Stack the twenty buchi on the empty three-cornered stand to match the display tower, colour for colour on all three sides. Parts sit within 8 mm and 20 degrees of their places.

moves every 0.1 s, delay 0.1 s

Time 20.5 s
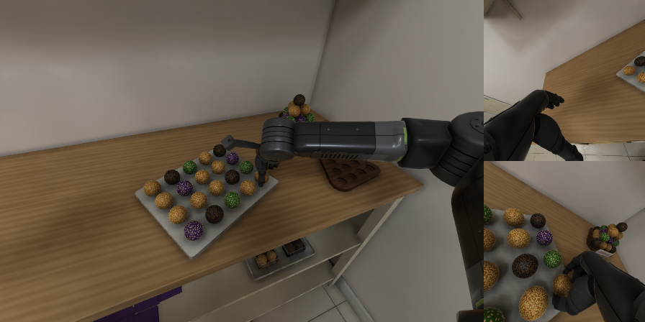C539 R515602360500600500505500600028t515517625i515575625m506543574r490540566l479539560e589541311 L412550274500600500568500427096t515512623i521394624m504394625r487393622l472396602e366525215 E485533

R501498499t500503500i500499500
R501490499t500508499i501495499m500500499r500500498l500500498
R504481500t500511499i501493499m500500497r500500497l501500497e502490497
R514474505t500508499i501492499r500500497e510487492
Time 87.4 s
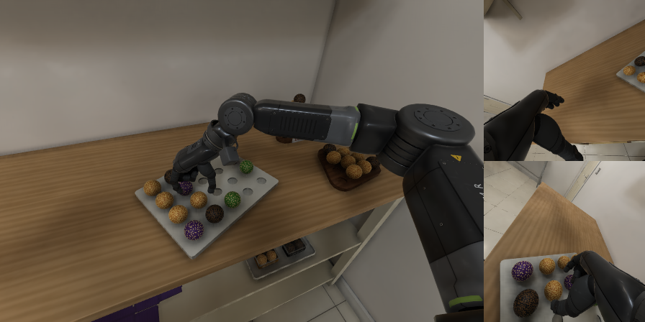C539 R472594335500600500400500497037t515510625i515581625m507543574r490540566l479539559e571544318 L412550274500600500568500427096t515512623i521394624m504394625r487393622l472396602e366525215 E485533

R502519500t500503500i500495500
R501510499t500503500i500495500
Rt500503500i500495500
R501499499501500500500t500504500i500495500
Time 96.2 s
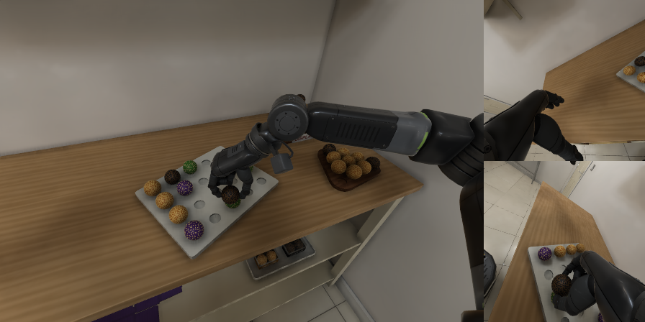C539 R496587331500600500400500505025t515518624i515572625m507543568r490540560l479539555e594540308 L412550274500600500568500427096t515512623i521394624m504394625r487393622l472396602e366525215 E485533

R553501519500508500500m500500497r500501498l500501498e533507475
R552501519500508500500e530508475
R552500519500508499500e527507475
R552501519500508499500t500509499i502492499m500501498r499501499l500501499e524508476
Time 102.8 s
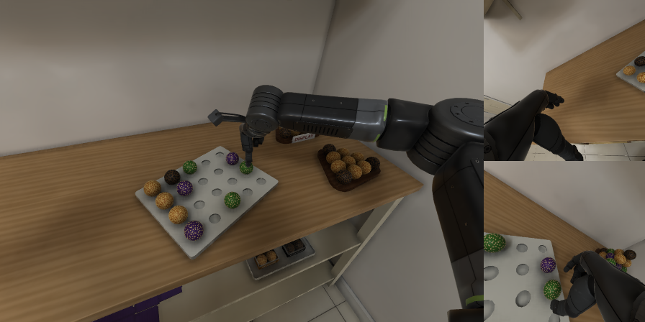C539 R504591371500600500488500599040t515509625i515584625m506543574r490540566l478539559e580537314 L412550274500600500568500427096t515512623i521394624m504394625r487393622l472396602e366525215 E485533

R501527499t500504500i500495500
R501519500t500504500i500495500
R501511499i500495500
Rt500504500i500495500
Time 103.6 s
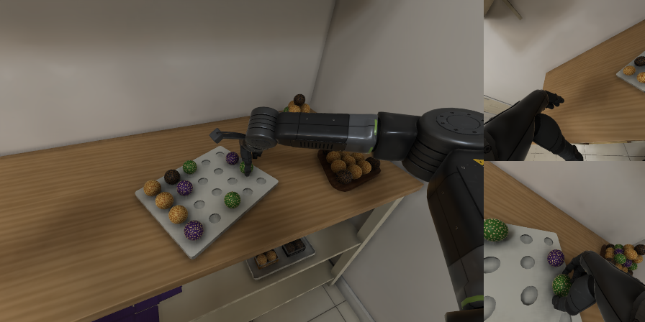C539 R504602371500600500488500599027t515517625i515573626m506543574r490540566l478539559e580542315 L412550274500600500568500427096t515512623i521394624m504394625r487393622l472396602e366525214 E485533

R504481500t500509499i501492499m500500497r500500497l501500497
R515473502500501500500t500510499i500491499m500500497r500500497
R528470506500502500500i500491498m500500497r500500497l501501497
R541475510500502500500m500500497r500500497e527491486
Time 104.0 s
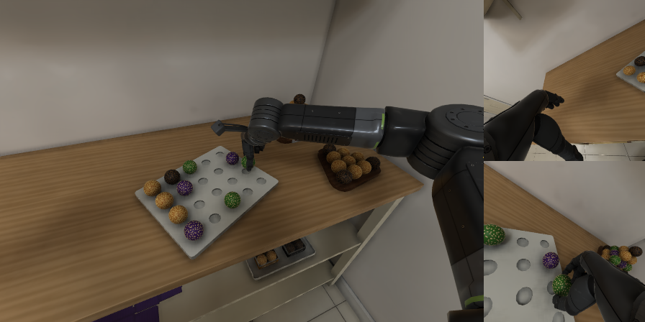C539 R508594372500600500489500599025t515518624i515572626m506543571r490540563l479539557e584538313 L412550274500600500568500427096t515512623i521394624m504394625r487393622l472396602e366525214 E485533

R550483512500502500500m500500497r500500497l500500498e530495484
R554488513500502500500m500500497r500500497l500500498e531501483
R554490513500503500500e529504483
R554491513m500500497r500501498l500501498e526502483
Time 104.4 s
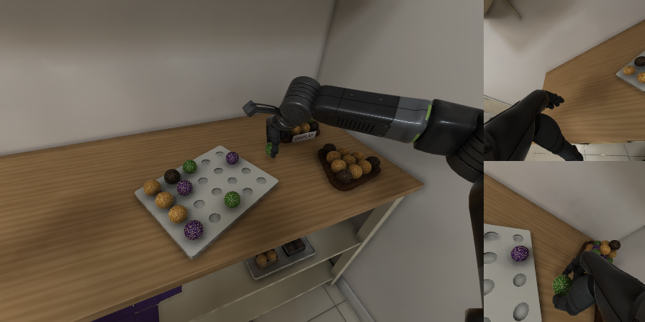C539 R525587376500600500491500600024t515518624i515571625m507543567r490540559l479540554e594537307 L412550274500600500568500427096t515512623i521394624m504394625r487393622l472396602e366525214 E485533

R554491513500502500500
R553491513500503500500
R553491513500503500500m500501498r499501499l500501499
R554492513500503499500
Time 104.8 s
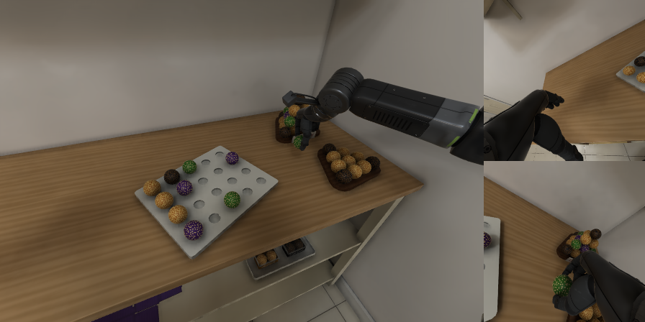C539 R548584382499600500495500600024t515518624i515571625m507543564r490541557l478541552e604539300 L412550274500600500568500427096t515512623i521394624m504394625r487393622l472396602e366525214 E485533

R554492513
R552496512501502500500t500510499r500502499e512502490
R547503511501503500500e509502491
R536512508
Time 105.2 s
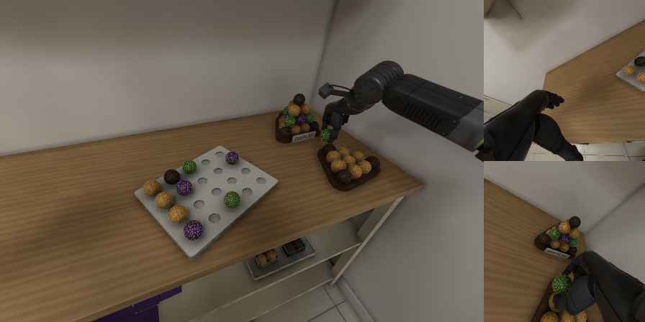C539 R570582388500600500498500600025t515518624i515571625m507544563r490542556l478542551e610541295 L412550274500600500568500427096t515512623i521394624m504394625r487393622l472396602e366525214 E485533

R523520506500502500500
R511519502
R502513500
R499505499
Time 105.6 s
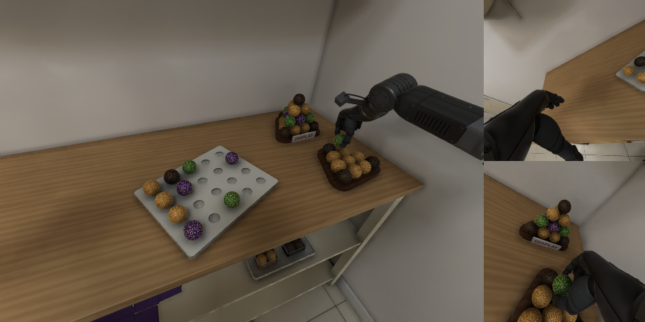C539 R581589391499600500502500600025t515518625i515572625m507544563r490543556l478542551e612544293 L412549274500600500568500427096t515512623i521394624m504394625r487393622l472396602e366525214 E485533

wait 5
R499498499
hold
hold
R499499499
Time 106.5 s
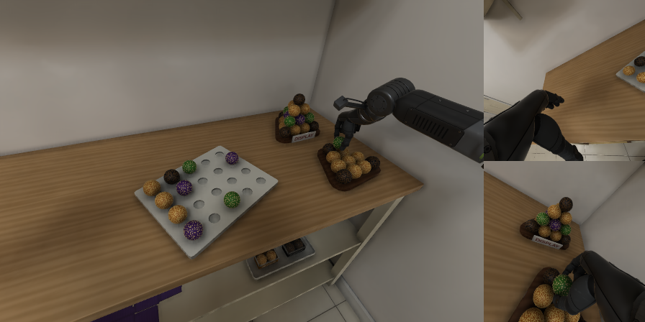C539 R581590391500600500502500600025t515518625i515572625m507544563r490543556l478542551e612544293 L412550274500600500568500427096t515512623i521394624m504394625r487393622l472396602e366525214 E485533

hold
R499501500t500504499i501496499
R499503500t500501500i500499500
R499504500t500499500i500501500
Rt500499500i500501500
Rt500498500i500502500
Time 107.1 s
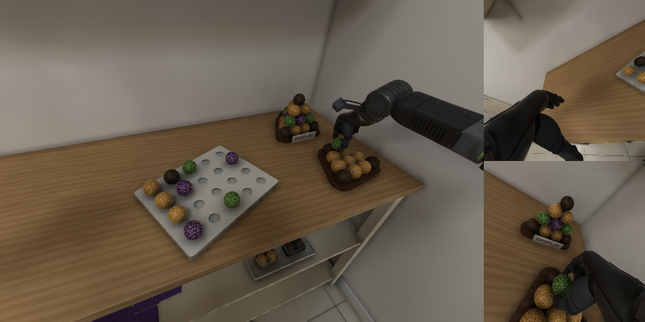C539 R581592391500600500502500600027t515517625i515573625m507544563r490543556l478542551e612545294 L412550274500600500568500427096t515512623i521394624m504394625r487393622l472396602e366525214 E485533

Rt500497500i500502500
R499493499t500492500i500509500m500499504r500498503l501498502
R498485498i500509500m500500506r500497504l500499502
R491479498500498500500t500496500m500500507r500498506l500498505
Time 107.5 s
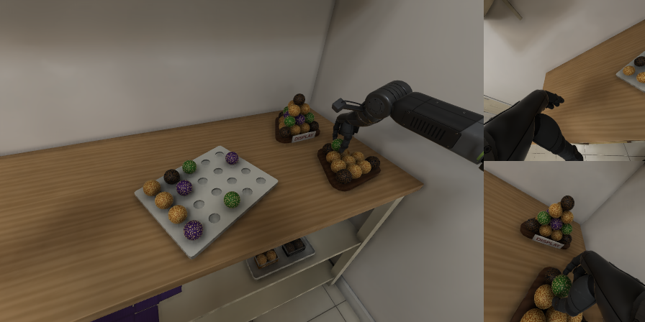C539 R581590391500600500502500600035t515511625i514580625m507544565r490542558l479541552e612544294 L412550274500600500568500427096t515512623i521394624m504394625r487393622l472396602e366525214 E485533

R480477497500495499500m500500506
R466481496500493499500m500499505
R454490494500491500500r500500502l501500502e489492510
R447498493500489500500r500500502e487492511
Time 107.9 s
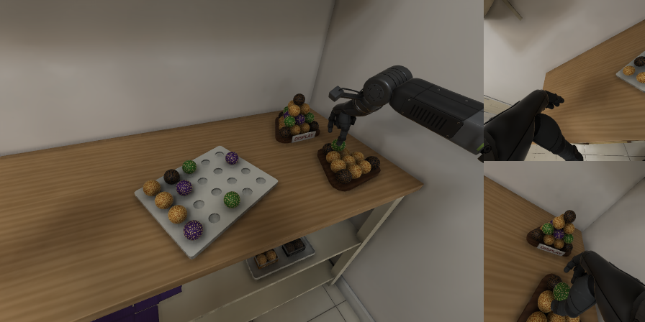C539 R573583390500600500496500600040t515509625i514584625m507543572r490540563l478539557e609542295 L412549274500600500568500427096t515512623i521394624m504394625r487393622l472396602e366525215 E485533

R445502493500489500500r500500502l500500502
R446504493500489500500r500500502l500500502
R446505493500489501500
R445505493500489501500
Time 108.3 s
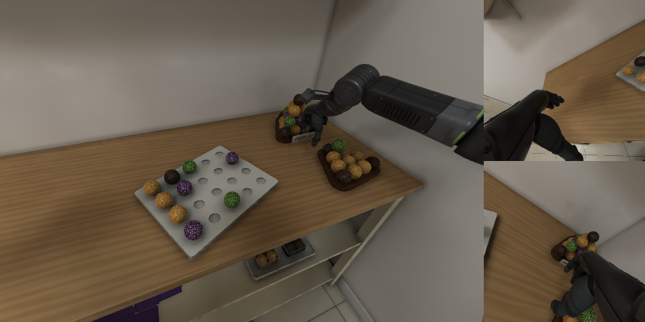C539 R551584388501600500480500598039t515509625i514584625m507543574r490540565l478539559e603540301 L412550274500600500568500427096t515512623i521394624m504394625r487393622l472396602e366525215 E485533

R446505493500489500500e477498516
R445505493500489500500e474496516
R446504494500489500500e472498516
R446504493500489500500e470501516
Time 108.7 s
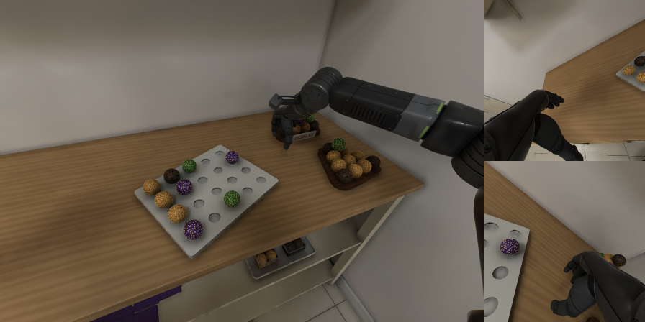C539 R528586385500600500464500593039t515509625i514584625m507543574r490540566l478539560e594539308 L412549274500600500568500427096t515512623i521394624m504394625r487393622l472396602e366525214 E485533

R447506493500489500500e469502515
R449504493500489501500e468501514
R454504494500489501500e471502511
R462502495501490501500
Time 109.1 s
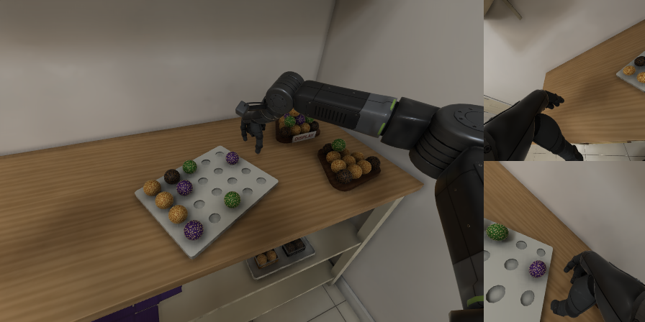C539 R505589383501600499450501586039t515509625i514584625m507543574r490540566l478539560e580540314 L412550274500600500568500427096t515512623i521394624m504394625r487393622l472396602e366525214 E485533

R472502496501493500500
R484501497500496500500
hold
hold
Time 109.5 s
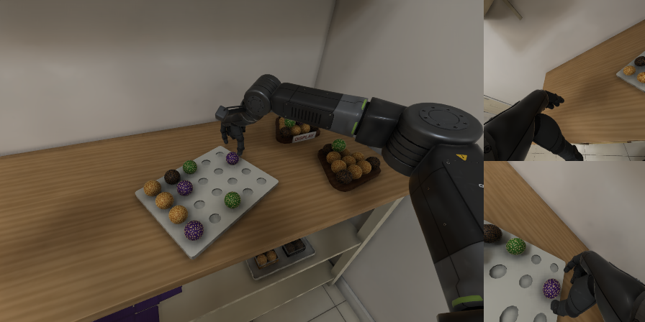C539 R492590381500600500441500580039t515509625i514584625m507543574r490540566l478539560e572541317 L412550274500600500568500427096t515512623i521394624m504394625r487393622l472396602e366525214 E485533

hold
hold
hold
R502499499
hold
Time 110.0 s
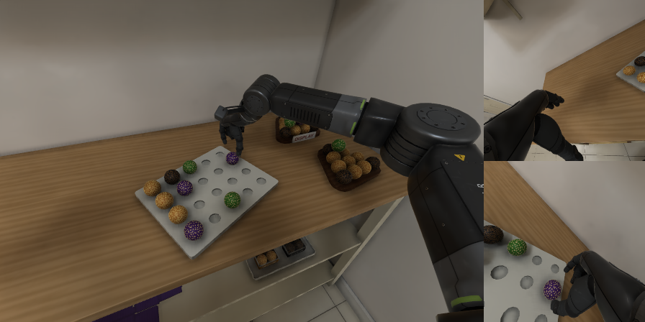C539 R492590381500600500440500580039t515509625i514584625m507543574r490540566l478539560e572541317 L412550274500600500568500427096t515512623i521394624m504394625r487393622l472396602e366525214 E485533

hold
hold
R501513499t500504500i500495500
R500526499
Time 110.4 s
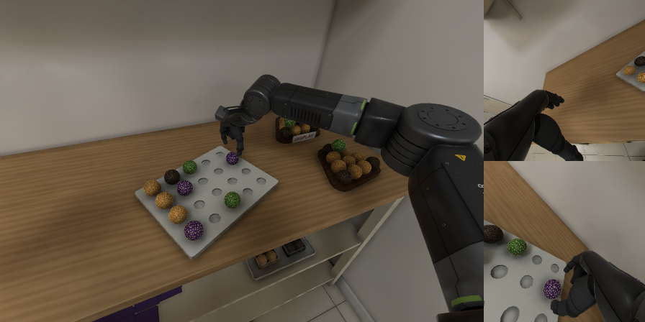C539 R492591381500600500440500580039t515509625i514584625m507543574r490540566l478539560e572541317 L412550274500600500568500427096t515512623i521394624m504394625r487393622l472396602e366525214 E485533

R501528499i500495500
R501519500t500503500i500495500
R501510499t500503500i500495500
Rt500504500i500495500
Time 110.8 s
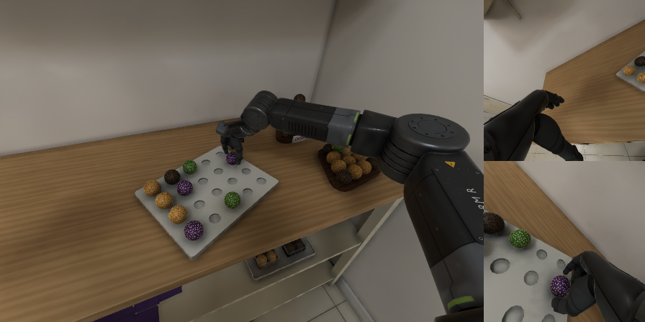C539 R492601381500600500440500580031t515513625i514576625m507543574r490540566l478539560e572546318 L412550274500600500568500427096t515512623i521394624m504394625r487393622l472396602e366525214 E485533

Rt500504500i500495500
Rt500504500i500495500
R501498500t501502500i501497500
R502491500t501507499i501494499m500501499r500500498l500500498e501494499
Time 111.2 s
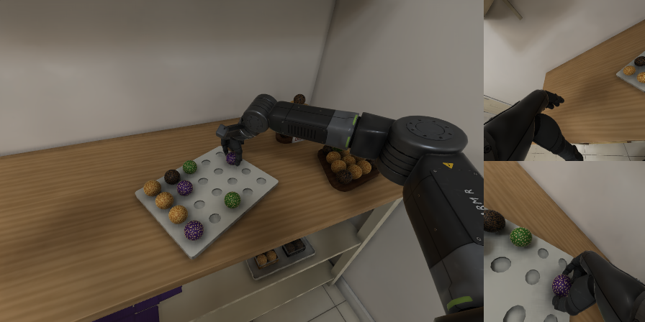C539 R492602381500600500440500580027t515516625i514573626m507543574r490540566l478539560e572546318 L412550274500600500568500427096t515512623i521394624m504394625r487393622l472396602e366525214 E485533

R504482499t501509498i501492498m500500497r500500497l501500497e503489498
R515472499501502500500m500500497r500500497e512486495
R529469500500505500500t500510499i501490499m500500497r500500497l501501497e520485492
R543473501500507500500t500509499m500500497r500500497
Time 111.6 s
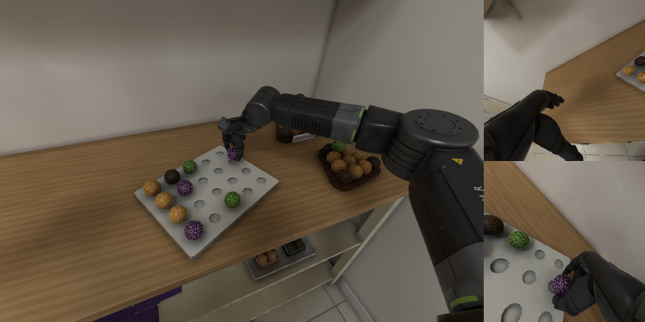C539 R495595381500600500441500581025t515517624i515572625m507543571r490540563l479539557e575543317 L412550274500600500568500427096t515512623i521394624m504394625r487393622l472396602e366525214 E485533

R551481501500509500500m500500497r500500497l500500498
R556487502500510500500i501491498m500500497r500500497l500500498
R556489502500510500500
R557491501499509500500m500500497r500501498l500501498e533499481
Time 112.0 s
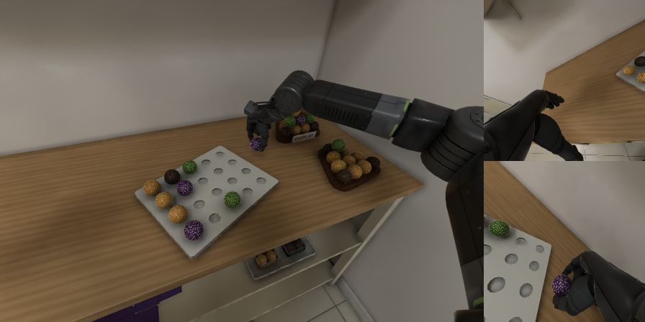C539 R514587382500600501452499587025t515518624i515571626m507543567r490540560l479540554e588540311 L412550274500600500568500427096t515512623i521394624m504394625r487393622l472396602e366525214 E485533

R556491501499509500500e530497480
R556490501500510500500
R556489501500510500500m500501498r500501498l500501499
R556491501500510500500
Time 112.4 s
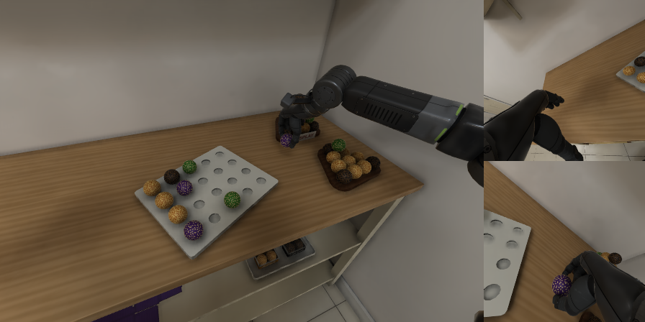C539 R538583383500600500464500593025t515518624i515571625m507543564r490541558l478541552e601539303 L412550274500600500568500427096t515512623i521394624m504394625r487393622l472396602e366525214 E485533

R556490502500510500500
R555490501500509499500r499502499
R555491501500509499500e517500484
R555491501500510500500e515500483
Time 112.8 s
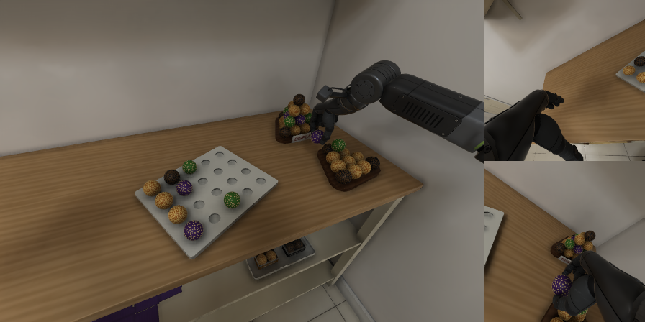C539 R561580383500600500478500598025t515518624i515571625m507544563r490542556l478542551e610541295 L412550274500600500568500427096t515512623i521394624m504394625r487393622l472396602e366525214 E485533

R555494501500510500500e513503485
R549503501500509500500e511505488
R542514501500509499500
R527523501500508499500
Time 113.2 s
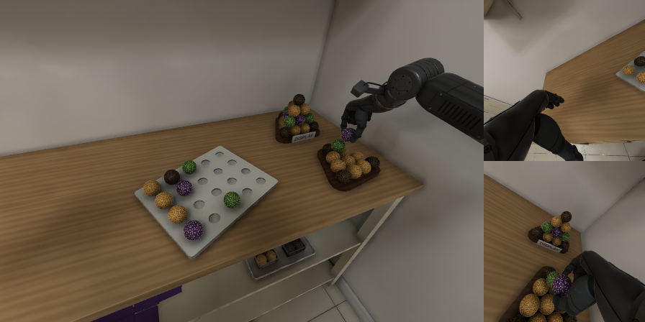C539 R584579384499600500492500600025t515518624i515571625m507544563r490543556l478542551e616543288 L412550274500600500568500427096t515512623i521394624m504394625r487393622l472396602e366525215 E485533

R514527500500506500500
R505522500500504500500
R501514499
R499505499
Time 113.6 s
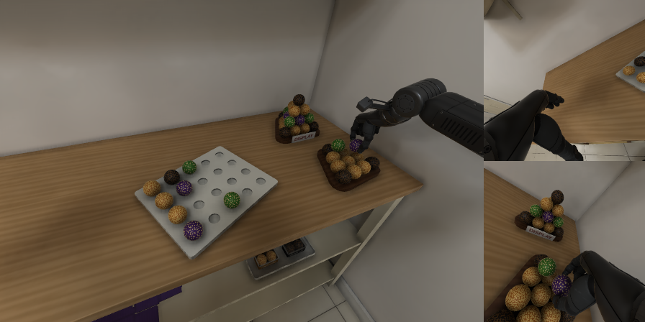C539 R592589385500600500501500600025t515518624i515571625m507544563r490543556l478542551e618546286 L412550274500600500568500427096t515512623i521394624m504394625r487393622l472396602e366525215 E485533

R499501499
hold
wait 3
R498498499
hold
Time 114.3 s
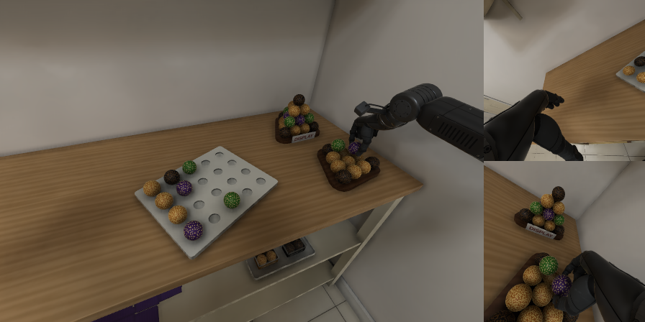C539 R592591385500600500501500600025t515518624i515571625m507544563r490543556l478542551e618546286 L412550274500600500568500427096t515512623i521394624m504394625r487393622l472396602e366525215 E485533

R498498500
hold
hold
R498502499t501507500i501493499
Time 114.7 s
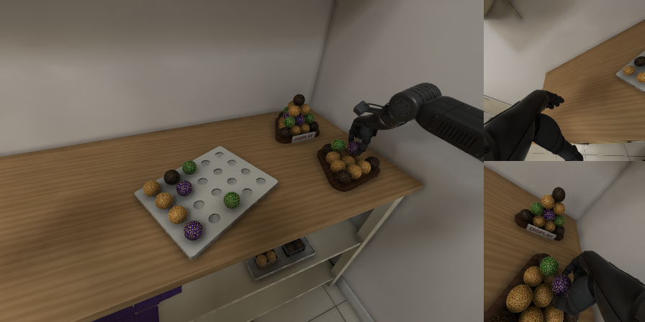C539 R592591385500600500501500600025t515518624i515571625m507544563r490543556l478542551e618546286 L412550274500600500568500427096t515512623i521394624m504394625r487393622l472396602e366525215 E485533

R497505500t500502500i500498500
R498504500t500499500i500501500
Ri500501500
Rt500499500i500502500
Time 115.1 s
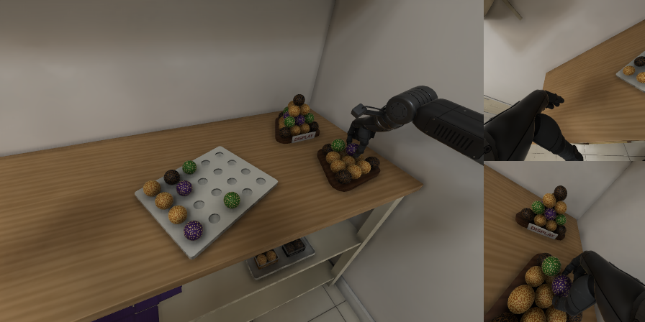C539 R591592385500600500501500600027t515516625i515573626m507544563r490543556l478542551e618547287 L412550274500600500568500427096t515512623i521394624m504394625r487393622l472396602e366525215 E485533

R499497499t500498500i500502500
R499490499t500494500i500507500m500500502r500499501l500499501
R497481499500499500500t500492500i500510500m500499506r500499502l500500503
R491472497500496500500t500495500m500498507r500498506l501498505
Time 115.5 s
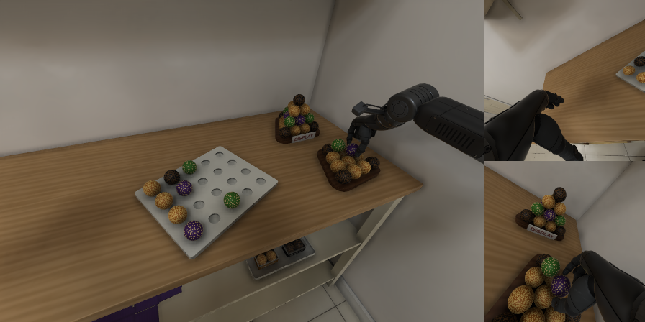C539 R591590385500600500501500600034t515512625i515578626m507544564r490543556l478541552e618546287 L412550274500600500568500427096t515512623i521394624m504394625r487393622l472396602e366525215 E485533

R481468494500492500500t500499500m500499507r500499504l500499503
R467474490500487500500m500500505r501497504l501498504e498491502
R455484486500484500500r500498504e497493503
R448495484500483500500m500501502r500499503l501499503e497496505
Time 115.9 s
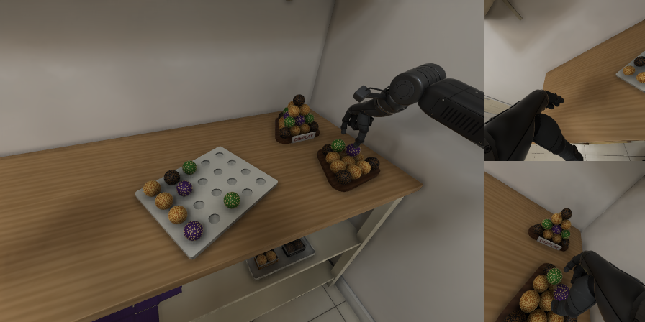C539 R581580382500600500487500599039t515509625i515584626m507543573r490540562l478539557e617544287 L412550274500600500568500427096t515512623i521394624m504394625r487393622l472396602e366525215 E485533

R445502484500482500500e495498508
R445504484500482500500r500501501e492498509
R445504484500483500500r500501501e490497512
R446505483500483500500r500501501e488497513
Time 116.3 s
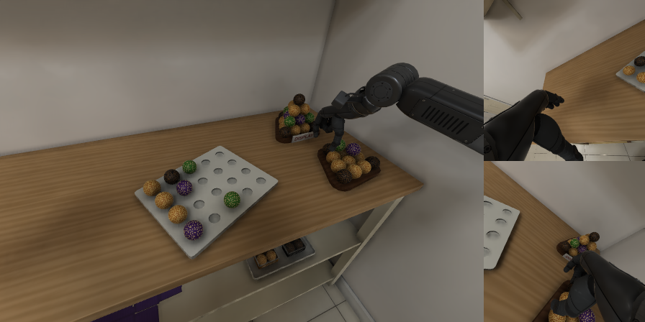C539 R558580376500600500462500593039t515509625i515584626m507544574r490540565l479539559e614542290 L412550274500600500568500427096t515512623i521394624m504394625r487393622l472396602e366525215 E485533

R445506483500482500500r500500501
R446505484500483501500r500500501
R446505484499483501500
R446504484500483500500e478496519
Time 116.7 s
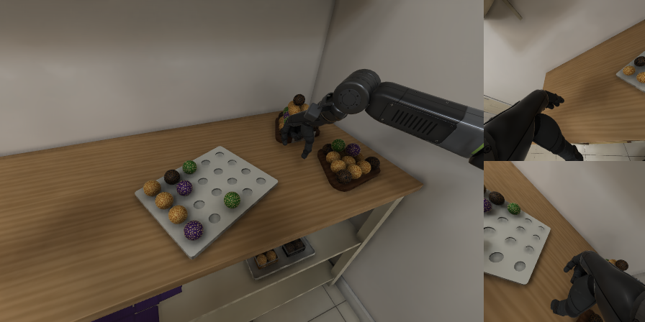C539 R535583369500600500440500580039t515509625i515584626m507544574r490540566l479539559e609541296 L412550274500600500568500427096t515512623i521394624m504394625r487393622l472396602e366525215 E485533

R446504483500482500500e475496520
R446505483500483500500e475498519
R446506483500483501500e470500521
R447505484500483501500e470500519
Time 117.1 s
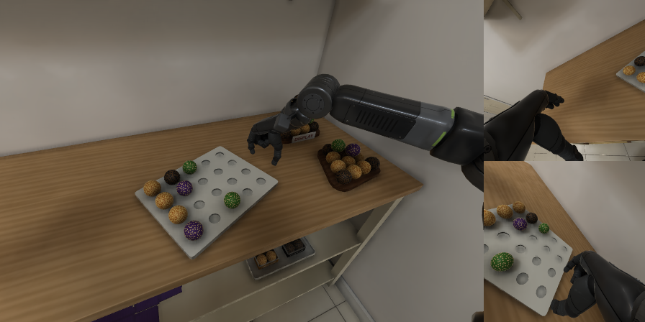C539 R512585362501600500422501563039t515509625i515584626m507544574r490540566l479539559e599540305 L412550274500600500568500427096t515512623i521394624m504394625r487393622l472396602e366525215 E485533

R446504484500483501500e466500519
R446505483500483500500
R447504484500483500500
R447505483500483501500
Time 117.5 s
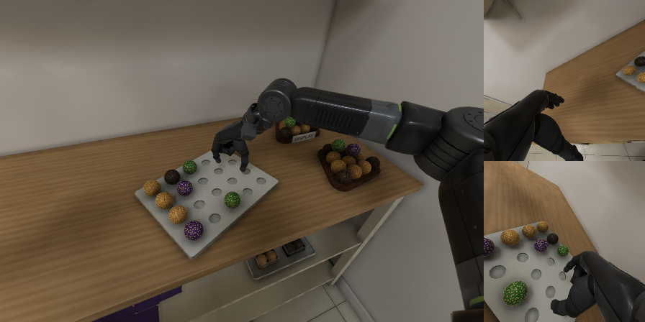C539 R489587356501600500409501541039t515509625i515584626m507544574r490540566l479539559e584540313 L412550274500600500568500427096t515512623i521394624m504394625r487393622l472396602e366525215 E485533

R447505483500482501500e458506513
R452504485500482501500e457505511
R459503487501484500500
R469502490501488500500
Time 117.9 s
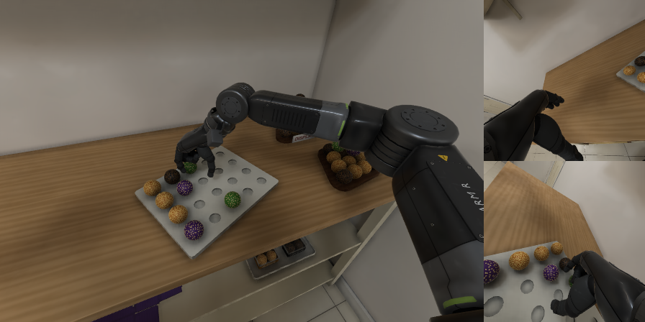C539 R468590350500600500401500516039t515509625i515584626m507544574r490540566l479539559e566542319 L412550274500600500568500427096t515512623i521394624m504394625r487393622l472396602e367525214 E485533

R479501492500491501500
R490500496
hold
R501499499500500500500
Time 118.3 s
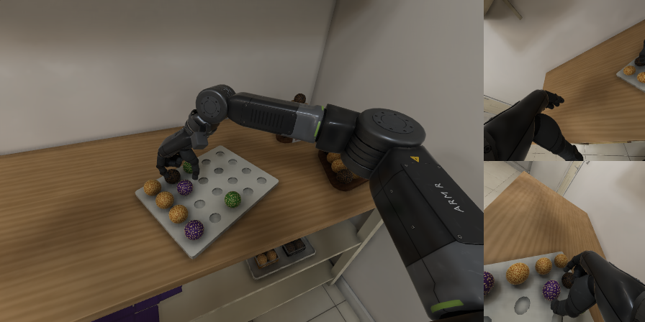C539 R460590347500600500400500506039t515509625i515584626m507544574r490540566l479539559e557545320 L412549274500600500568500427096t515512623i521394624m504394625r487393622l472396602e367525214 E485533

hold
R502501499t500502500i500499500
R502513499t500504500i500496500
R503524499
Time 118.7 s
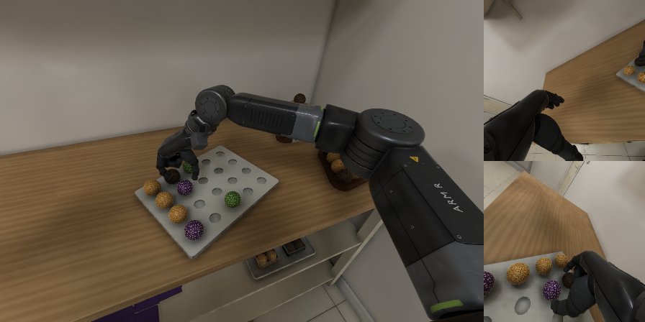C539 R460591347500600500400500506038t515510625i515584626m507544574r490540566l479539559e557545320 L412549274500600500568500427096t515512623i521394624m504394625r487393622l472396602e367525214 E485533

R503526500t500504500i500496500
R502519500t500503500i500495500e501507500
R501510499t500503500i500495500
Rt500504500i500494500
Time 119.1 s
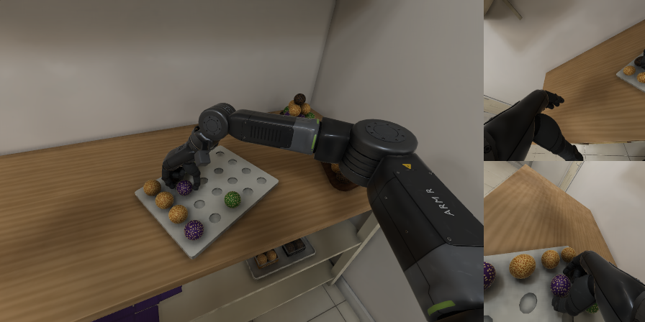C539 R461601347500600500400500506031t515515625i515578626m507544574r490540566l479539559e557550320 L412550274500600500568500427096t515512623i521394624m504394625r487393622l472396602e366525214 E485533

Rt500499500i500494500
Ri500493500
Rt500502499i500497499
Rt501509499i501495499m500500499r500500499l500501499
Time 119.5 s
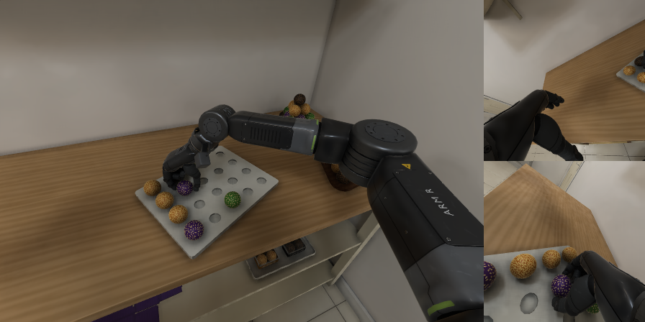C539 R460601347500600500400500506029t515514625i515571626m507544574r490540566l479539559e557550321 L412550274500600500568500427096t515512623i521394624m504394625r487393622l472396602e366525214 E485533

R502499499t501513498i501493498m500500497r500500497l501500497
R503499499t501511499i501492498l501500497
Ri501491498m500500497r500500497l501500497
Rm500500497r500500497l501500497
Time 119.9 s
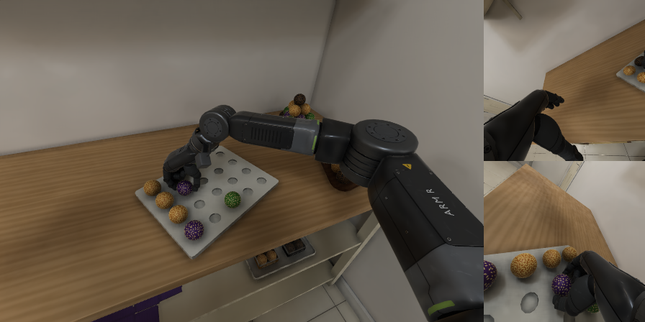C539 R461602347500600500400500506025t515517624i515571625m507544571r490540563l479539556e558550321 L412550274500600500568500427096t515512623i521394624m504394625r487393622l472396602e366525214 E485533

Rm500500497r500500497
Rm500500497r500500497l500500498
R501495500
R502487500m500500497r500501497l500501498
